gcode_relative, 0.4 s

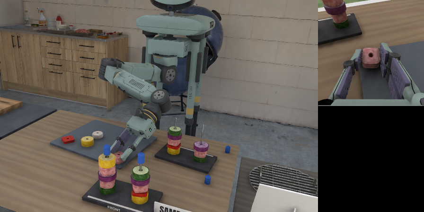R 918 68 40, 78 -31 -54, -37 -93 0, 35. Base. Camera 1672 429 526, -89 -28 -35, -31 95 5

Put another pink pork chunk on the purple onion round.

G91 G1 X-5.4 Y11.6 Z32.9 A0.0 B0.0 C0.0 S32.1
